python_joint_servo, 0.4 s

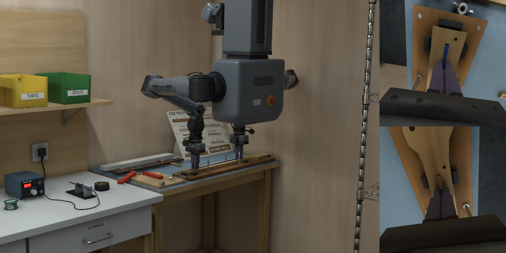R joints 93 71 -122 117 -63 -12 42, 351 -378 950, 0 0 -100, -100 0 0, 6. L joints 89 -1 -116 99 -65 -5 99, 351 -42 950, 0 0 -100, 100 0 0, 6. Torso joints 777. Base. Camera -1530 1867 1588, 70 -70 -16, -70 -71 1
right.servo_j([1.615, 1.240, -2.134, 2.038, -1.092, -0.212, 0.741])
right.gripper.move(0.006)
left.servo_j([1.552, -0.020, -2.022, 1.726, -1.131, -0.085, 1.729])
left.gripper.move(0.006)
torso.move(0.777)
base.move(0.000, 0.000, 0.000)

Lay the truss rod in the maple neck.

right.gripper.move(0.021)
left.servo_j([1.552, -0.021, -2.022, 1.723, -1.131, -0.086, 1.727])
left.gripper.move(0.021)
